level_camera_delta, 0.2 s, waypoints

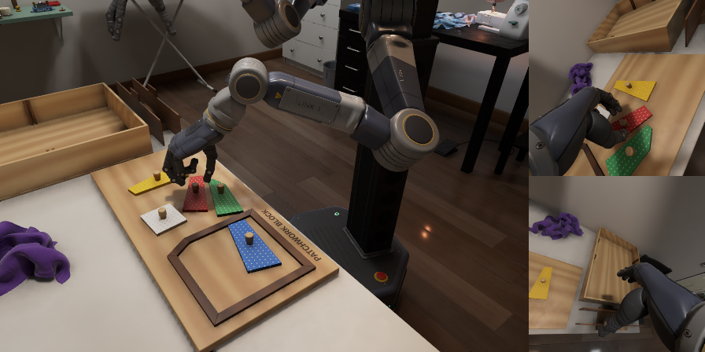R -264 217 889, 0 100 0, -96 0 -28, 96, tips 15 -12 123, 21 106 124, 4 106 125, -13 107 122, -28 104 102. L -147 447 666, -2 100 1, 100 2 7, 35, tips 15 -22 124, 24 -72 126, 7 -71 125, -10 -40 66, -22 -39 60. Camera 506, -1 56 83, 100 1 0

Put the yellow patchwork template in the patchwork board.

R500500500500500500500 L477487512500508499501t500500500i500500500m500500500r500500500l501500500
